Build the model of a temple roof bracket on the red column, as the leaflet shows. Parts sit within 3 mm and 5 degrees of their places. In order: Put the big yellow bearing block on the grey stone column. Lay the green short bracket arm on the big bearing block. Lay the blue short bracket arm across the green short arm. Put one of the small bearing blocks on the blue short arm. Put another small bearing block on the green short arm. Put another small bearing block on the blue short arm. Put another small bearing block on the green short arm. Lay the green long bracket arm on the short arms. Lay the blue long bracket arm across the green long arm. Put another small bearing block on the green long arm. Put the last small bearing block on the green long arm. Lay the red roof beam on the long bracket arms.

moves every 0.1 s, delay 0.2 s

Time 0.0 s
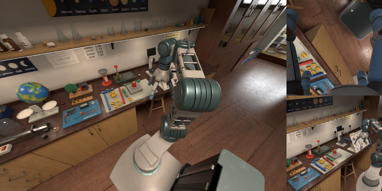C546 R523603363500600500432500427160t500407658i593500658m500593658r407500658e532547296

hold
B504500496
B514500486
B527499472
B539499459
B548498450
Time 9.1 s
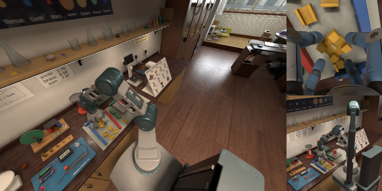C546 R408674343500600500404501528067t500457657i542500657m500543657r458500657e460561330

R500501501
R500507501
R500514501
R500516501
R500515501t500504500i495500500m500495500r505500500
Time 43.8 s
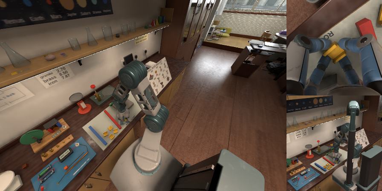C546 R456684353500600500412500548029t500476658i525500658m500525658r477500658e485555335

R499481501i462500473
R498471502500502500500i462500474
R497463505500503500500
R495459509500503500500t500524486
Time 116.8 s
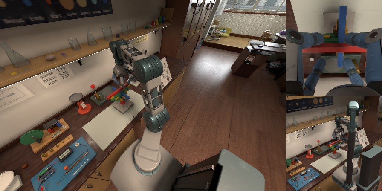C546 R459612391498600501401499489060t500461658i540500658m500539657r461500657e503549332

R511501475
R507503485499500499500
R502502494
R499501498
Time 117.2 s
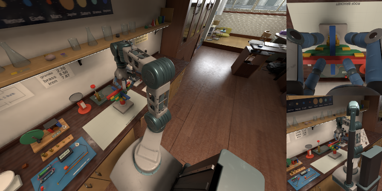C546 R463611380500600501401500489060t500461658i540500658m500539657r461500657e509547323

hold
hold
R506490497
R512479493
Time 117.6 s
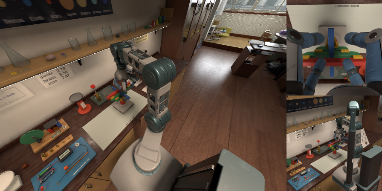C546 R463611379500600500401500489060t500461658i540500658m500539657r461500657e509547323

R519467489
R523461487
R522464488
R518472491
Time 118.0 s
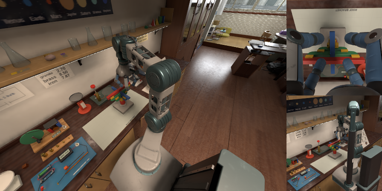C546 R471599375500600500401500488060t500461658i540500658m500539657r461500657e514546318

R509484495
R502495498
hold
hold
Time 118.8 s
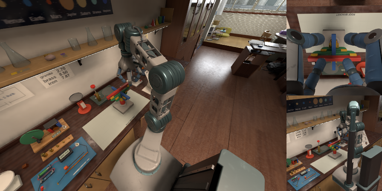C546 R472590374500600500401500488053t500465658i536500658m500536657r464500658e513546319

R468513525t500509497i486500495m500486495r514500495
R467518526t500501500i499500500m500499500r501500500
R468523525i503500501
R471528523e480509522
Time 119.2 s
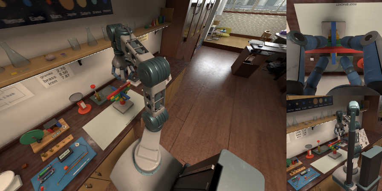C546 R460595384501600499401500488037t500471656i527500655m500527655r473500655e502548329

R475533520
R480536517
R485537511501499501500
R490536507
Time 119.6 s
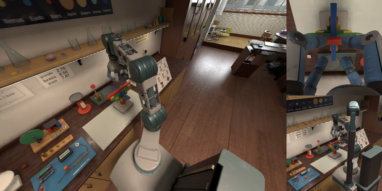C546 R449608393501600499401501489045t500468657i532500657m500532657r468500657e493551338

R496529503
R499521501
R500511500
R500503499
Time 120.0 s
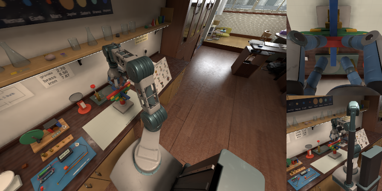C546 R446621395500600500401500488046t500468657i532500657m500532657r467500657e492553340

hold
hold
R500506501498500498500
R499513501497501496500
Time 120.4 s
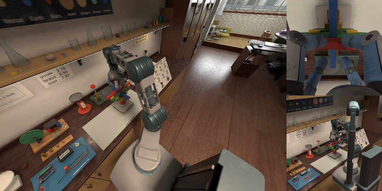C546 R446622395500600500401500488046t500468657i532500657m500532657r467500657e492552340

R499516501
R499514500500500498500t500505500i495500500m500496500r505500500
R501509500
R500506500500500500500t500505500i495500500m500496500r505500500
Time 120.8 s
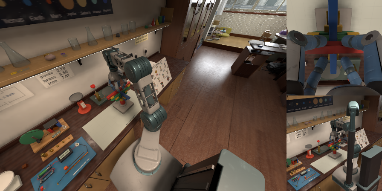C546 R446628396504600497401504488044t500469657i532500657m500532657r468500657e489554342

Rt500505500i495500500m500496500r505500500
Rt500505500i495500500m500496500r505500500
Rt500502500i495500500m500496500r499500500
Rt500504498i493500497m500494498r507500497
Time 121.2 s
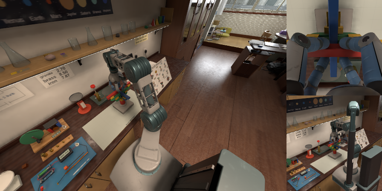C546 R446629396504600497401504488033t500475658i526500658m500527657r473500658e489554342

Rt500514493i479500489m500479490r523500489
R500499500t500523487i466500479m500466479r537500478
R500498501t500525485i463500475m500462475r539500474
R501498501m500464476r537500475
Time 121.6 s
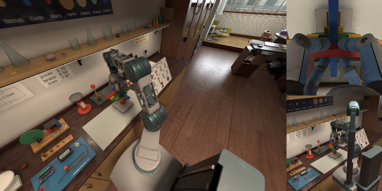C546 R446629395504600497401504488027t500478656i523500657m500524656r477500657e489554342

R502499502t500524486m500465477r536500476
R501501501
R500502500
R500502500
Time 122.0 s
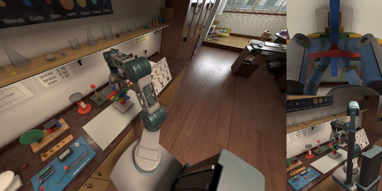C546 R446629396504600497401504488026t500478656i522500656m500523656r477500656e489554343

hold
hold
hold
hold
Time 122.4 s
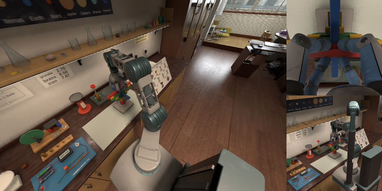C546 R446630396504600497401504488026t500478656i522500656m500523656r477500656e489554343

hold
Rt500518491i472500483m500473484r528500484
R500499500t500506498i490500496m500490496r510500496
Rt500499500i501500500m500501500r499500500
Rt500497500i503500500m500503500r497500500
R500498500t500496500i505500500m500505500r496500500
R500496500t500499500i502500500m500501500r499500500
R500489500t500492500i508500500m500508500r492500500
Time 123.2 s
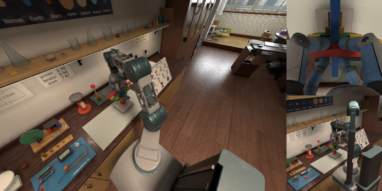C546 R446629396504600497401504488034t500474656i526500657m500527657r473500657e489554343

R500480500t500488500i511500500m500511500r489500500
R502469498500500501500i510500500m500510500r490500500
R505460495t500494501m500506501r494500500
R512456491500500501500i503500500m500503501
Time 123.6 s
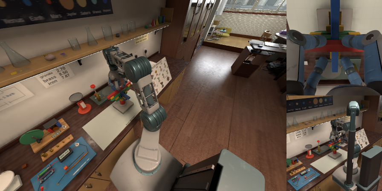C546 R447621396503600498401503488054t500463657i536500657m500536657r464500657e490553341

R516456486500500501500
R523460481r499500500
R528464477501500500500
R533470475
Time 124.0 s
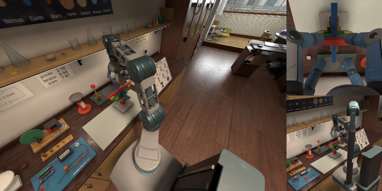C546 R453602390501600498401501488059t500461658i539500657m500539658r461500657e496549335

R535475472500500500500
R533482472500500500500
R530488474
R525496480499500500500
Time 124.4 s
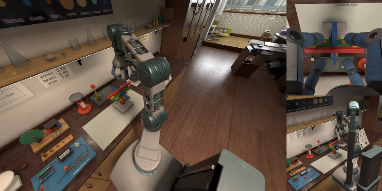C546 R467591379501600500401501489059t500461658i539500657m500539658r461500657e508546323

R518502486
R509503493
R502501498500500500500
hold
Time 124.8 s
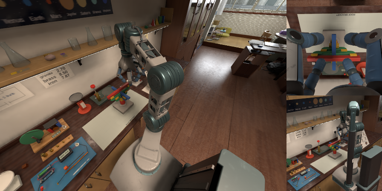C546 R475590372500600500401500489059t500461658i539500657m500539658r461500657e514546316

hold
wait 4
R501500500
hold
hold
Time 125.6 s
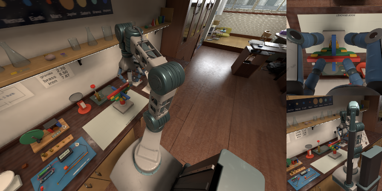C546 R475591372500600500401500488059t500461658i539500657m500539658r461500657e514546315

hold
hold
hold
R499500500
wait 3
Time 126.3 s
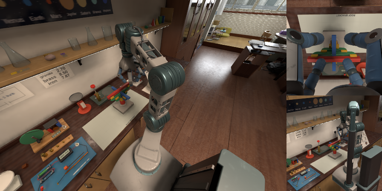C546 R475591372500600500401500489059t500461658i539500657m500539658r461500657e514546315

done
